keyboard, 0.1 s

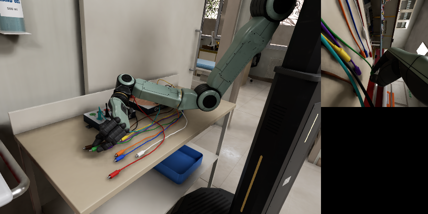R -163 377 520, -58 60 -55, 63 -10 -77, 0, tips 18 43 148, 22 69 150, 8 53 79, -13 49 72. Base. Camera 424, 4 40 92, 100 -9 0

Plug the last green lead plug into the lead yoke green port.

> d1 r11 w8 i1 e5 l1 middle 0 1 -2 ring 0 0 -1
